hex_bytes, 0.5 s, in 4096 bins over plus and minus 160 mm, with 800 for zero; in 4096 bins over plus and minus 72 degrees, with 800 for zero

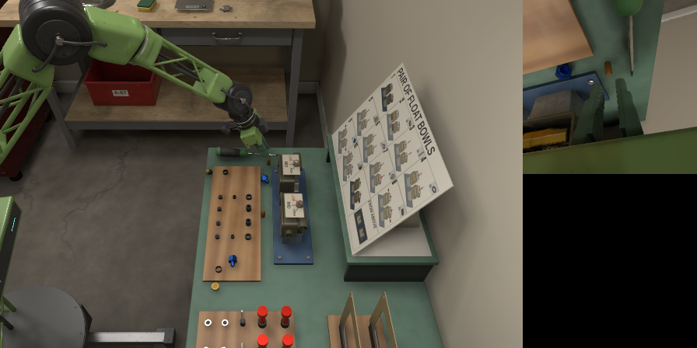R 24 932 920, 41 91 0, 0 0 100, 18. Base. Camera 1866, 1 75 67, 100 -1 0

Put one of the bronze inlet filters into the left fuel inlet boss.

7ED804873800800800D3B800800800
